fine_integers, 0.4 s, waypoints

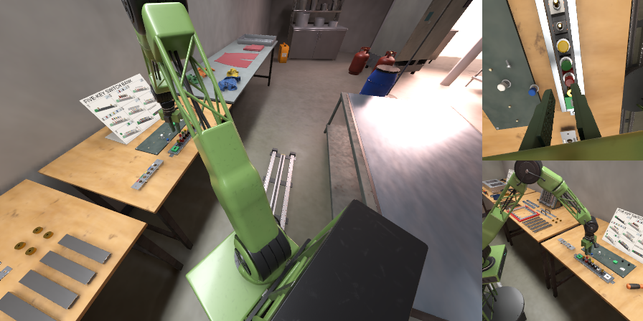R 829 -100 85, 0 1 -100, -83 -56 -1, 26. Base. Camera -2 141 676, 50 -46 -74, -68 -74 0
82891,-9979,8467,-27666,14720,57,2560,0,0,0

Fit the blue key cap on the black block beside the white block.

86944,-5521,5461,-29877,9593,-55,2560,24,-65,-5
